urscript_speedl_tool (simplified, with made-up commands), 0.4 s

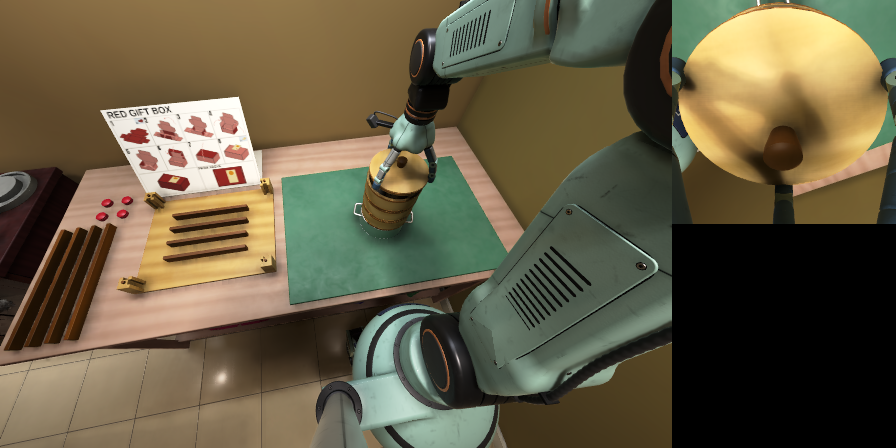R 163 434 402, 0 100 0, 78 0 63, 142, tips 0 -82 146, 70 40 147, -68 39 147. Base. Camera 705, 0 87 49, 100 0 0

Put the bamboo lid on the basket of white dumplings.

speedl(in_tool([-0.001, 0.000, 0.022, 0.00, 0.00, 0.00]), a=5)
rq_move(22)
set_thumb([0.000, 0.000, 0.000])
set_index([0.000, 0.000, 0.000])
set_middle([0.000, 0.000, 0.000])
set_base([0.000, 0.000, 0.000])
